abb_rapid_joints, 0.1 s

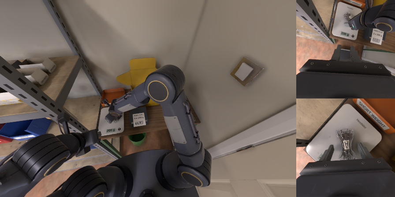R joints -45 50 -2 101 -34 19 26, 424 159 911, 30 33 -90, 73 -68 0, 74. L joints -43 -37 1 140 -33 68 57, 241 190 1082, 48 -6 -87, 10 -99 13, 28. Torso joints 516. Base. Head -11 50. Camera 46 -13 1525, 62 -12 -77, -19 -98 0
T_ROB_R: MoveAbsJ [-45.3,50.2,-1.8,100.9,-34.4,19.4,25.9], vmax, fine, tool0;
T_ROB_R: g_MoveTo 73.8;
T_ROB_L: MoveAbsJ [-43.3,-36.7,0.7,140.3,-33.0,68.0,56.8], vmax, fine, tool0;
T_ROB_L: g_MoveTo 27.7;
Set_torso [516.0];
Set_base [0.0,0.0,0.0];
Set_head [-11.1,50.4];

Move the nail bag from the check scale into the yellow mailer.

T_ROB_R: MoveAbsJ [-45.1,50.2,-1.7,100.7,-34.4,19.7,25.8], vmax, fine, tool0;
T_ROB_R: g_MoveTo 33.8;
